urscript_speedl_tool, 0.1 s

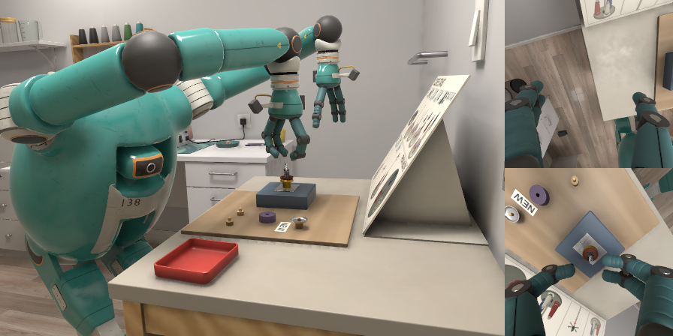R 67 161 870, 0 100 1, -50 -1 87, 34, tips 0 -27 129, 12 25 131, -12 25 130. L 202 105 1122, 0 100 0, -57 0 -82, 126, tips 0 75 145, 12 -74 147, -12 -74 147. Camera 266, -1 20 98, 100 4 0

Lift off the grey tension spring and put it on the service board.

speedl(in_tool([-0.002, 0.003, -0.001, 0.00, 0.00, 0.00]), a=5) # right
rq_move(185) # right
set_thumb([0.000, 0.000, 0.000]) # right
set_index([0.000, 0.000, 0.000]) # right
set_middle([0.000, 0.000, 0.000]) # right
speedl(in_tool([0.000, 0.000, 0.000, 0.00, 0.00, 0.00]), a=5) # left
rq_move(0) # left
set_thumb([0.000, 0.000, 0.000]) # left
set_index([0.000, 0.000, 0.000]) # left
set_middle([0.000, 0.000, 0.000]) # left
